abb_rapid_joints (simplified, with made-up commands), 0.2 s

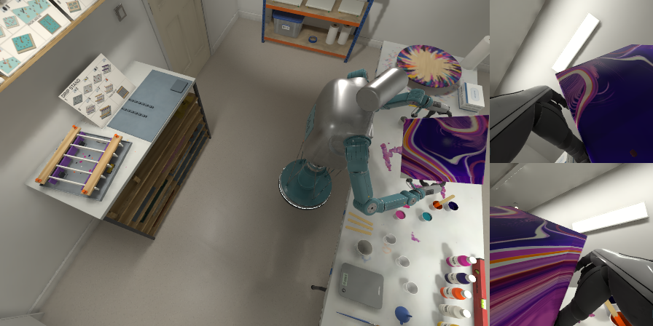R joints 33 36 -43 81 5 8 88, 606 -143 156, 41 81 -42, 85 -17 50, 62, tips 15 -8 123, 16 95 126, 6 43 74. L joints 41 14 -24 127 -2 -91 17, 553 162 340, 53 10 -84, -84 15 -52, 72, tips 15 18 119, 16 -95 126, 6 -43 74. Torso joints 322. Base. Camera -312 -871 1430, -12 43 -89, 98 22 -3
T_ROB_R: MoveAbsJ [32.6,35.7,-43.2,81.2,4.8,8.4,87.6], v10, fine, tool0;
T_ROB_R: g_MoveTo 62.0;
T_ROB_R: Set_thumb [15.5,-7.8,122.6];
T_ROB_R: Set_index [15.6,95.2,125.9];
T_ROB_R: Set_middle [5.9,43.1,74.4];
T_ROB_L: MoveAbsJ [41.4,14.0,-23.9,127.4,-1.9,-90.9,17.2], v10, fine, tool0;
T_ROB_L: g_MoveTo 71.8;
T_ROB_L: Set_thumb [15.0,17.6,119.2];
T_ROB_L: Set_index [15.7,-95.1,125.9];
T_ROB_L: Set_middle [5.9,-43.3,74.4];
Set_torso [321.7];
Set_base [0.0,0.0,0.0];

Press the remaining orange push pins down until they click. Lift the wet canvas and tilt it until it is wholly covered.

T_ROB_R: MoveAbsJ [32.9,35.7,-43.5,82.0,4.6,8.1,87.6], v40, fine, tool0;
T_ROB_R: g_MoveTo 61.7;
T_ROB_R: Set_thumb [19.5,-7.7,122.8];
T_ROB_R: Set_index [19.5,95.1,126.2];
T_ROB_R: Set_middle [5.9,43.2,74.4];
T_ROB_L: MoveAbsJ [41.4,13.9,-24.4,127.3,-1.9,-90.8,17.1], v20, fine, tool0;
T_ROB_L: g_MoveTo 70.4;
T_ROB_L: Set_thumb [18.2,17.5,119.1];
T_ROB_L: Set_index [18.7,-95.1,126.2];
T_ROB_L: Set_middle [5.9,-43.4,74.4];
Set_base [0.1,0.0,0.0];
